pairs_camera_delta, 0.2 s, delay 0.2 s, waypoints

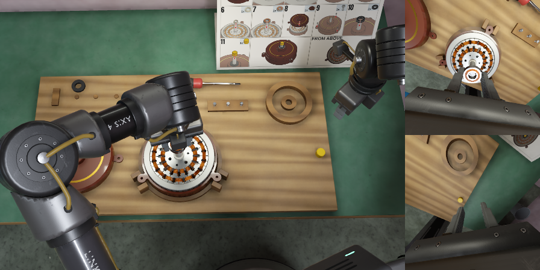R 323 -63 1003, 0 37 93, 73 -64 25, 38. L -57 18 999, 0 37 93, 97 -24 9, 39. Base. Camera 1088, 0 -37 -93

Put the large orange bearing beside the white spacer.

R: position x=-1 y=+0 z=+0 | L: position x=+0 y=+6 z=+17 rotation rx=+0.1 ry=+0.0 rz=-0.2 grip=-10 | base forward=+0 left=+0 turn_left=+0.0
